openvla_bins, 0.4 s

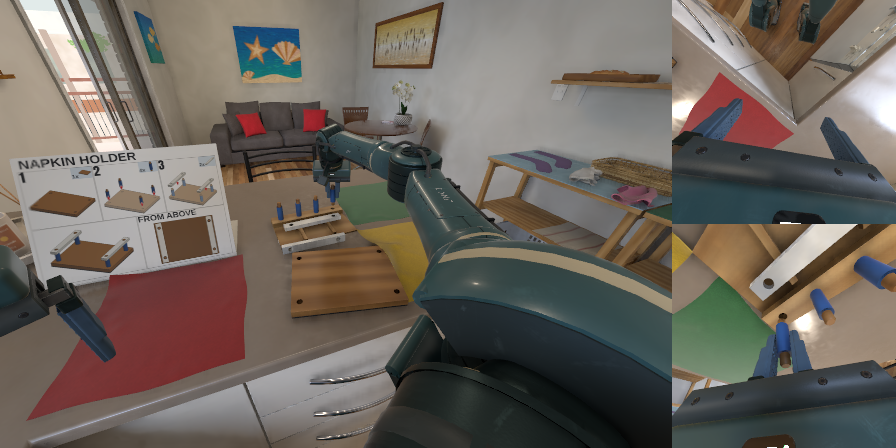R -10 -101 814, 2 61 80, -100 -1 4, 17. L -269 145 201, 0 84 54, -65 41 -64, 110. Base. Head -49 33. Camera 1334, 0 -84 -54

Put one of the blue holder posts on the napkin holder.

151 150 75 128 159 148 1 128 128 128 128 128 128 255 128 128 128 128 128
